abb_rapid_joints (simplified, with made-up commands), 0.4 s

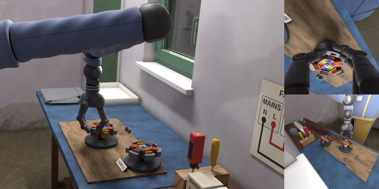R joints 104 16 -110 124 -67 -2 60, 559 55 100, 5 6 -100, -72 70 1, 24, tips 0 -24 175, 15 13 174, -15 33 178. Torso joints 641. Base. Camera 142 -1367 690, 40 88 -27, 92 -39 8
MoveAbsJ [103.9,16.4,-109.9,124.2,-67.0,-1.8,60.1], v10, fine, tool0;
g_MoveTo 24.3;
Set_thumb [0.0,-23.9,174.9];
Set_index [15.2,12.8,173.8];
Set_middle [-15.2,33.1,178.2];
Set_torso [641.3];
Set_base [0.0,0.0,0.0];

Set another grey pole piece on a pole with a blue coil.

MoveAbsJ [104.3,16.5,-109.5,124.4,-67.2,-1.3,60.3], v20, fine, tool0;
g_MoveTo 33.5;
Set_thumb [0.0,-28.9,175.0];
Set_index [15.2,19.6,174.8];
Set_middle [-15.2,37.3,178.4];
